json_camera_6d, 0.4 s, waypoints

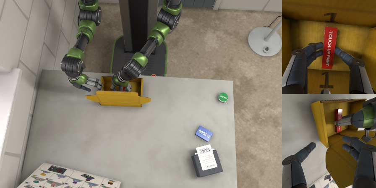R -246 -29 1392, 56 41 71, 81 -14 -56, 69, tips 0 -44 144, 12 42 145, -12 42 145. L -109 -8 1483, 0 53 85, -100 -4 2, 26, tips 0 22 146, 12 -22 146, -12 -22 146. Base. Camera 1435, -1 -31 -95
{"right": {"position": [-0.246, -0.029, 1.392], "rotation": [0.136, -0.900, 0.414, 0.815, -0.136, -0.564], "gripper": 0.069, "thumb": [0.000, -0.044, 0.144], "index": [0.012, 0.042, 0.145], "middle": [-0.012, 0.042, 0.145]}, "left": {"position": [-0.109, -0.008, 1.483], "rotation": [-0.049, 0.849, -0.526, -0.999, -0.042, 0.025], "gripper": 0.026, "thumb": [0.000, 0.022, 0.146], "index": [0.012, -0.022, 0.146], "middle": [-0.012, -0.022, 0.146]}, "base": [0.000, 0.000, 0.000]}

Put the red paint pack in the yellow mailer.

{"right": {"position": [-0.246, -0.029, 1.392], "rotation": [0.136, -0.900, 0.415, 0.815, -0.136, -0.563], "gripper": 0.069, "thumb": [0.000, -0.044, 0.143], "index": [0.012, 0.042, 0.145], "middle": [-0.012, 0.042, 0.145]}, "left": {"position": [-0.109, -0.008, 1.482], "rotation": [-0.049, 0.849, -0.527, -0.999, -0.043, 0.024], "gripper": 0.036, "thumb": [0.000, 0.028, 0.146], "index": [0.012, -0.027, 0.146], "middle": [-0.012, -0.027, 0.146]}, "base": [0.000, 0.000, 0.000]}
